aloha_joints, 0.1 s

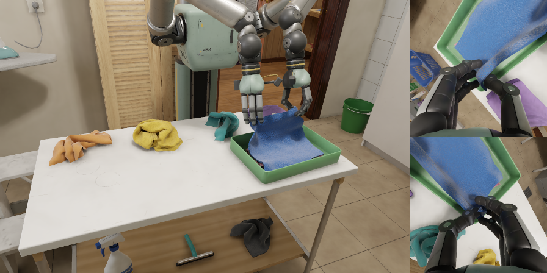R joints 133 14 -132 102 -51 15 -147, 606 -87 931, 34 0 -94, 75 -61 27, 3, tips 0 -5 142, 23 2 144, 0 15 148, -23 5 144. L joints 130 15 -128 101 -55 14 -148, 611 85 932, 34 0 -94, -73 -63 -26, 2, tips 0 9 144, 23 -2 144, 0 -11 147, -23 -3 144. Torso joints 603. Base. Camera 1327 -592 1374, -78 36 -51, 40 92 3
[2.275, 0.267, -2.232, 1.757, -0.957, 0.238, -2.586, 0.02, 0.000, 0.009, 0.144, 0.023, -0.002, 0.144, 0.000, -0.011, 0.147, -0.023, -0.003, 0.144, 2.321, 0.243, -2.296, 1.786, -0.891, 0.260, -2.570, 0.02, 0.000, -0.005, 0.142, 0.023, 0.002, 0.144, 0.000, 0.015, 0.148, -0.023, 0.005, 0.144, 0.603, 0.000, 0.000, 0.000]

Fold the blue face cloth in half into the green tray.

[2.274, 0.270, -2.233, 1.758, -0.959, 0.235, -2.583, 0.00, 0.000, -0.001, 0.139, 0.023, -0.003, 0.144, 0.000, -0.004, 0.144, -0.023, -0.004, 0.144, 2.321, 0.243, -2.298, 1.785, -0.894, 0.262, -2.571, 0.00, 0.000, 0.001, 0.139, 0.023, 0.002, 0.144, 0.000, 0.005, 0.144, -0.023, 0.004, 0.144, 0.603, 0.000, 0.000, 0.000]
